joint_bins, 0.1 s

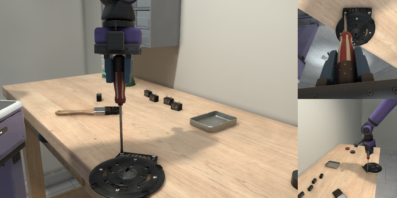R joints -7 23 19 120 -25 44 -50, 696 91 198, 2 -17 -98, 100 7 1, 27. Camera 836 -494 331, -12 95 -29, 99 13 1

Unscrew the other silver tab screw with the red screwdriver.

134 127 135 131 118 122 96 48
